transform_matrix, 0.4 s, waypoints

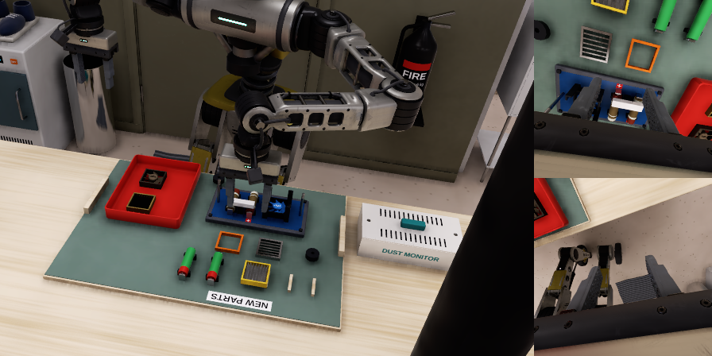R 325 -246 1024, 0 0 -100, 17 -98 0, 60. L 456 217 943, 0 0 -100, 27 -96 0, 58. Camera 1172 513 1614, -74 -27 -62, -40 91 8
right matrix: 0.985 0.173 0.002 0.325 0.173 -0.985 0.001 -0.246 0.002 -0.001 -1.000 1.024; gripper: 0.060
left matrix: 0.964 0.266 0.000 0.456 0.266 -0.964 0.002 0.217 0.000 -0.002 -1.000 0.943; gripper: 0.058

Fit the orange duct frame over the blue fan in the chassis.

right matrix: 0.985 0.173 0.001 0.325 0.173 -0.985 0.002 -0.246 0.002 -0.002 -1.000 1.024
left matrix: 0.964 0.265 0.007 0.496 0.265 -0.964 0.001 0.200 0.007 0.000 -1.000 0.903
